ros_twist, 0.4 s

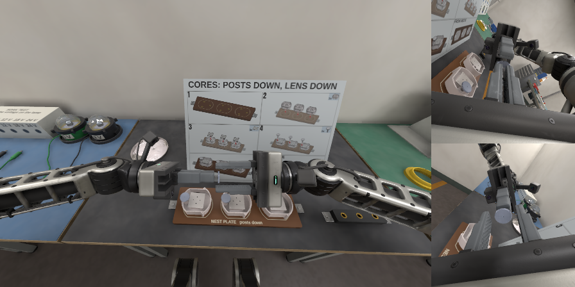R 283 -11 946, 0 100 0, 70 0 71, 38. L 285 15 947, 0 -100 0, -71 0 71, 5. Base. Head 0 46. Camera 121 0 1216, 70 0 -72, 0 -100 0

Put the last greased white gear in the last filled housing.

right_twist: {linear: {x: 0.000, y: 0.001, z: 0.001}, angular: {x: 0.00, y: 0.00, z: 0.00}}
right_gripper: {position: 0.000}
left_twist: {linear: {x: 0.000, y: 0.000, z: 0.000}, angular: {x: 0.00, y: 0.00, z: 0.00}}
left_gripper: {position: 0.000}
cmd_vel: {linear: {x: 0.000, y: 0.000}, angular: {z: 0.000}}
head: {pan: 0.00, tilt: 0.00}
